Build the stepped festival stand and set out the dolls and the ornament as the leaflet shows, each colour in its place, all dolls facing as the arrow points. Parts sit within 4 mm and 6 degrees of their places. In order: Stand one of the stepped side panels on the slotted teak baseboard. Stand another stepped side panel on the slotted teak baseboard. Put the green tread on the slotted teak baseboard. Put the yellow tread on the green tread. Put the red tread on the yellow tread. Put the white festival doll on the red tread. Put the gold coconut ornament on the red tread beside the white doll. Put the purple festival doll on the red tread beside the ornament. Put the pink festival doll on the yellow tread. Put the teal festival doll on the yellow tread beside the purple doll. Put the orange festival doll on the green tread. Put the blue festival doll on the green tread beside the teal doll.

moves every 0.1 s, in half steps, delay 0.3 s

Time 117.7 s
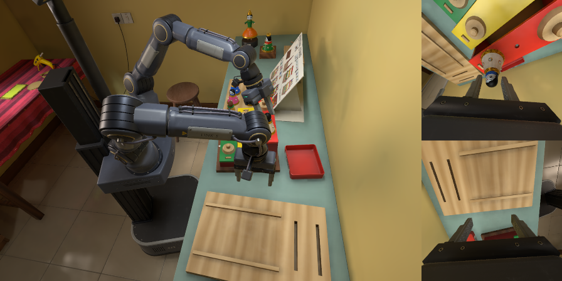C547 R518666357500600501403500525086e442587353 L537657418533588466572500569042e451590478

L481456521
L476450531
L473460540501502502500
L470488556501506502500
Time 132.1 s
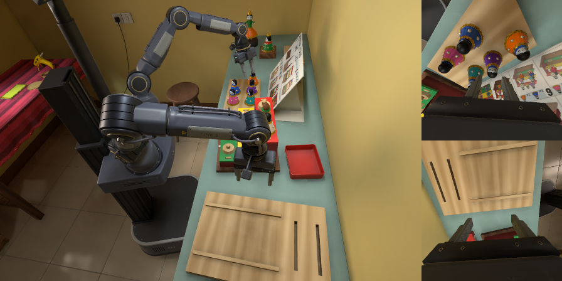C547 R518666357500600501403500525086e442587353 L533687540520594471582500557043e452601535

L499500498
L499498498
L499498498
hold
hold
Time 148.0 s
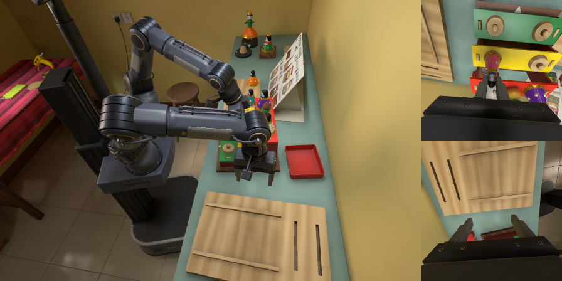C547 R518666357500600501403500525086e442587353 L518665420534594497507500600018e435585462

L497498503
hold
L497498503
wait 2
L497504503501500502500
L497508503
L499510503
L498508501500500500507
hold
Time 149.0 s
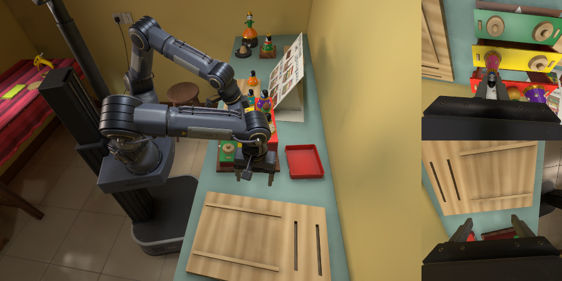C547 R518666357500600501403500525086e442587353 L518666421533594498507500600018e435585462

hold
hold
hold
L497504503
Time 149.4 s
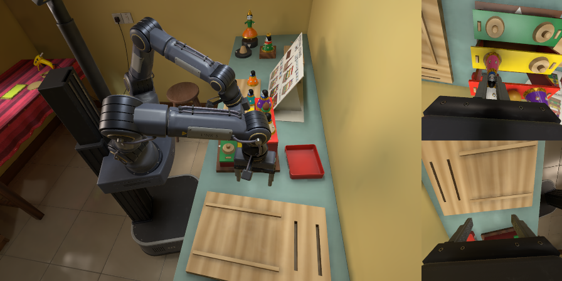C547 R518666357500600501403500525086e442587353 L518668420533594498507500600025e436586461

L497512503500500500497
L498514501500500500509
L498510501500500500517
hold
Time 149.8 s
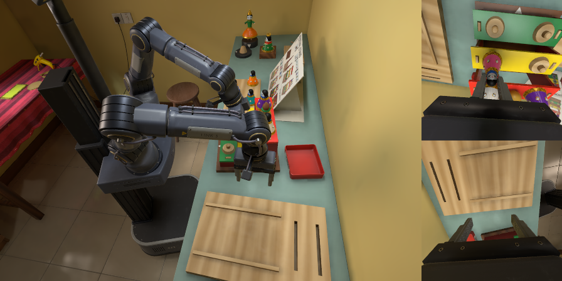C547 R518666357500600501403500525086e442587353 L518668421533594498507500600025e436586461

hold
hold
hold
hold
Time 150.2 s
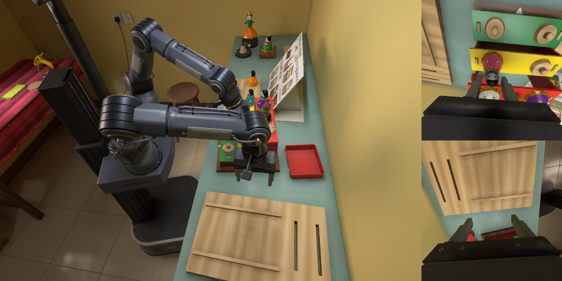C547 R518666357500600501403500525086e442587353 L518670420533594498507500600042e436586461

L490476503
L482454504
L478446511
L483454525500496500500
L494474546500490500500
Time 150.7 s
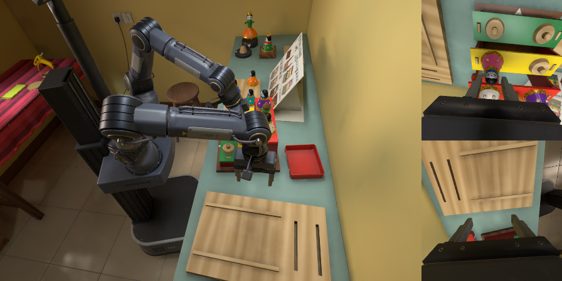C547 R518666357500600501403500525086e442587353 L517666421533594498507500600042e434584462

L503498568500486500500
L508514590500484500500
L511522606500480500500
L514524609500478500500
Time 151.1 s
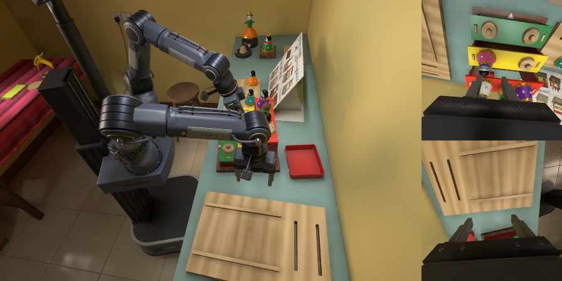C547 R518666357500600501403500525086e442587353 L515660430533594500501500600042e431580467

L515524611500478500500
L514524609500480500500
L512526610500478500500
L512526608501478497500
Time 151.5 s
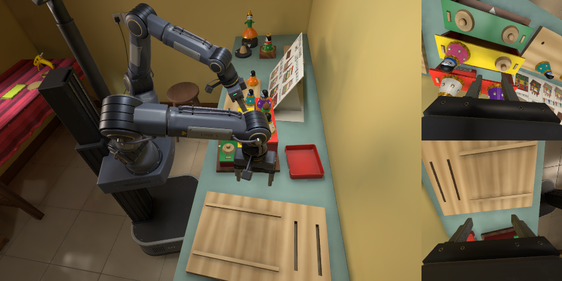C547 R518666357500600501403500525086e442587353 L519666455533594505484500599042e432578475

L514526609501478497500
L514526607500480500500e521506520
L514526607500480500500e526508521
L513526605500480500500
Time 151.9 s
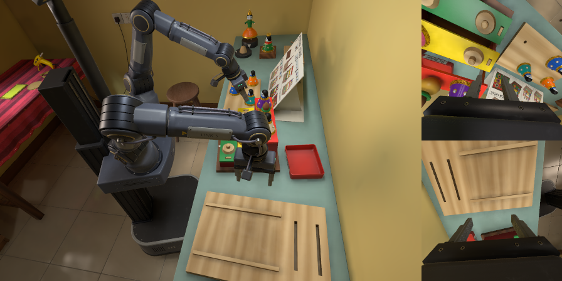C547 R518666357500600501403500525086e442587353 L522671476533594510470500595042e435578482

L513528605500480500500
L514532603502480499500
L514532588501482497500
L514536563499488498500
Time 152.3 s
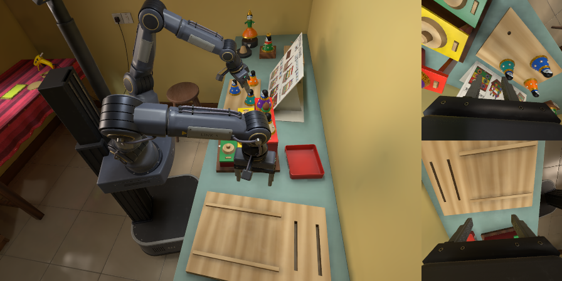C547 R518666357500600501403500525086e442587353 L525678499530594515456500590042e441580488

L512540538
L507526515
hold
hold
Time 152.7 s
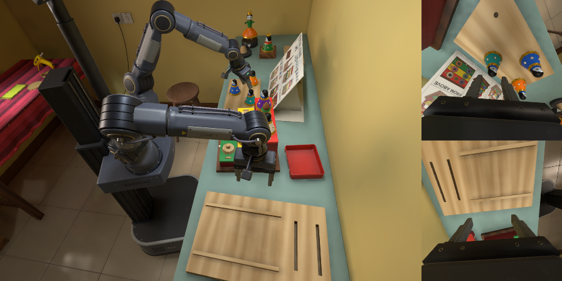C547 R518666357500600501403500525086e442587353 L528686513529594518448500585042e448585492

hold
hold
L501510504
L506522506500498500494
L511534509
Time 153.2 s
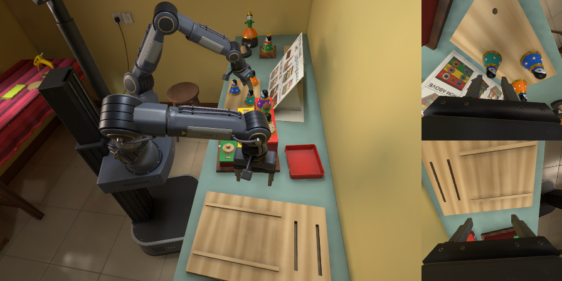C547 R518666357500600501403500525086e442587353 L528687513529594518448500585042e449585492

L511540509
L509536508
L506524504
L501512504
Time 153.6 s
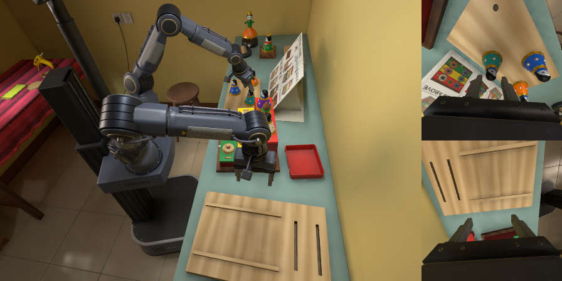C547 R518666357500600501403500525086e442587353 L531693515529594518447500585041e454589493

hold
hold
L498498501500500500479
hold
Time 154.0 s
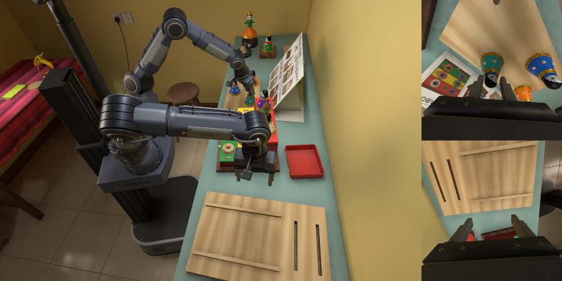C547 R518666357500600501403500525086e442587353 L532698515529594518447500585036e456591493

hold
hold
hold
hold
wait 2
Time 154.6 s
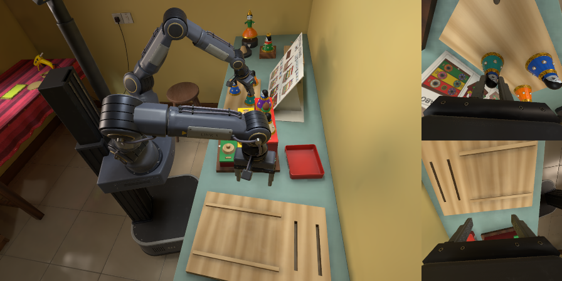C547 R518666357500600501403500525086e442587353 L532698515529594518447500585026e456591493

hold
hold
L499498503500500500495
L498494501
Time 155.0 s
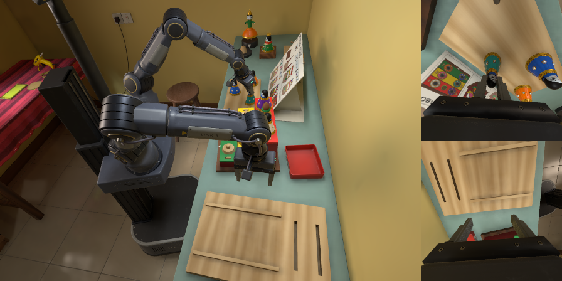C547 R518666357500600501403500525086e442587353 L532698515529594518447500585019e456591493

L497476499
L496454493
L486440471
L478434446500498500500
L473436429500496500500
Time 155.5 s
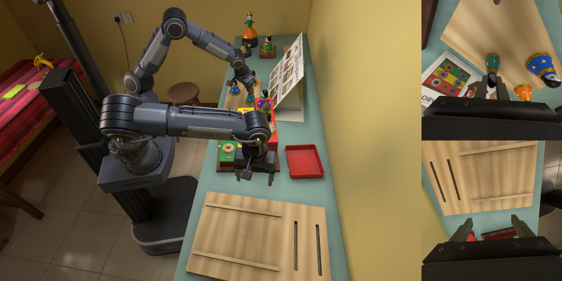C547 R518666357500600501403500525086e442587353 L532694515529594518447500585018e454589493

L470434419500494500500
L467436416500494500500
L465436412500496500500
L468438414500496500500
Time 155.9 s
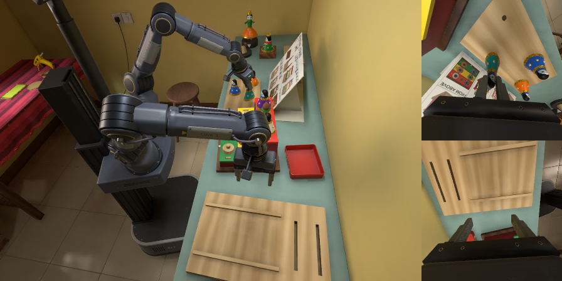C547 R518666357500600501403500525086e442587353 L528680502529594518446500584017e443582485

L471438411500494500500
L467446410501494502500
L467458412501496502500
L486466416500496500500
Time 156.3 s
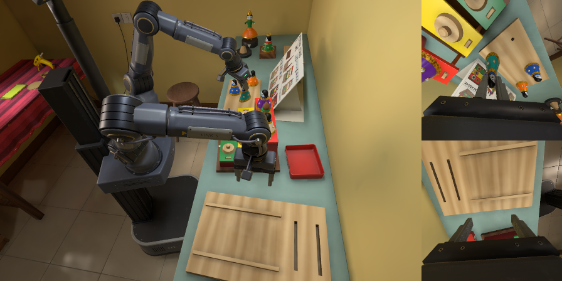C547 R518666357500600501403500525086e442587353 L520665481528594520442500581017e432578476

L507476424
L519500443498498501500
L520522464
L512536486500498500500
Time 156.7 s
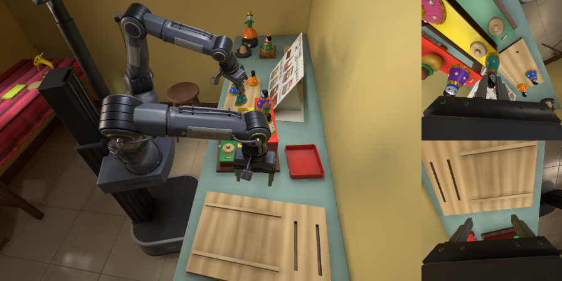C547 R518666357500600501403500525086e442587353 L517658464528594521440500580017e429579468

L503538495
L498524501
hold
hold
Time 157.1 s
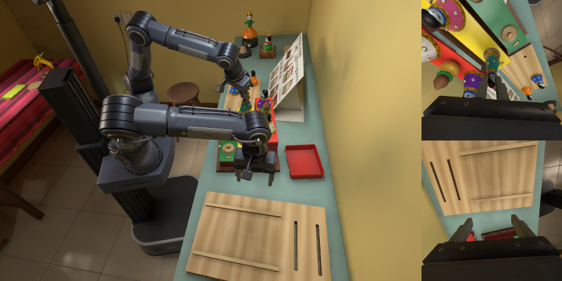C547 R518666357500600501403500525086e442587353 L521663457527594521439499579017e433583463

hold
L497502503498500501500
L495508504494500502500
L496510501
L498508501498500501507
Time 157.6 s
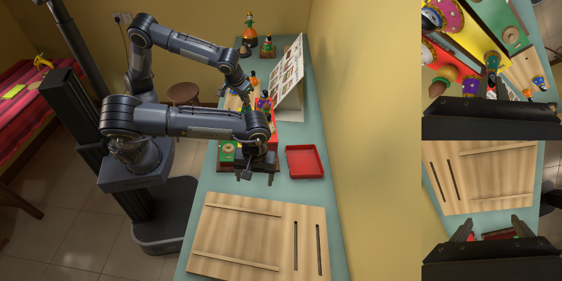C547 R518666357500600501403500525086e442587353 L521665457527594521439500579017e433583464

hold
hold
hold
hold
